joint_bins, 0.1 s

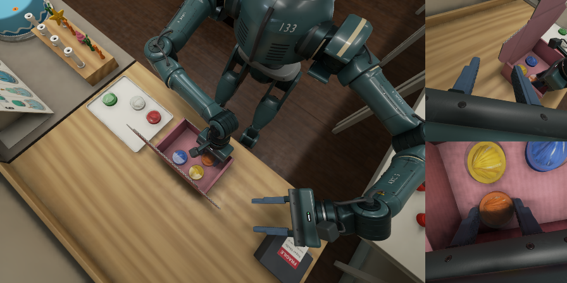R joints 83 1 -85 80 -113 91 -98, 493 71 28, 26 -2 -96, -7 -100 0, 53. L joints 87 67 -73 90 -55 52 -41, 573 269 224, 52 -72 -46, -81 -59 -1, 50. Torso joints 336. Base. Camera 626 155 698, -27 -16 -95, -59 81 3

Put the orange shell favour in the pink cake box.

128 128 128 128 128 128 128 161 128 128 128 128 128 128 128 115 128 128 128 128
